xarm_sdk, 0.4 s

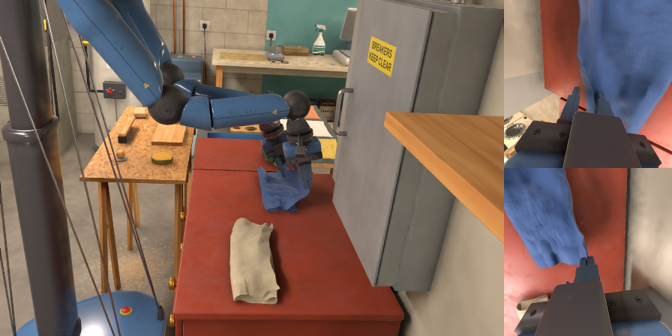R 668 -176 1003, 24 0 -97, 97 3 24, 2. L 649 21 953, 44 0 -90, -90 1 -44, 31. Base. Camera 418 -1292 1530, 8 91 -40, 100 -6 6
right.set_servo_cartesian([667.5, -176.5, 1003.5, 166.0, 0.2, 91.7])
right.set_gripper_position(17)
left.set_servo_cartesian([649.1, 20.6, 953.0, -154.2, 0.1, -90.5])
left.set_gripper_position(283)
base.move(0.0, 0.0, 0.0)

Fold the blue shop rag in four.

right.set_servo_cartesian([667.4, -176.5, 1003.6, 165.9, 0.2, 91.7])
right.set_gripper_position(0)
left.set_servo_cartesian([649.1, 20.6, 953.1, -154.1, 0.1, -90.5])
left.set_gripper_position(3)
base.move(0.0, 0.1, 0.0)
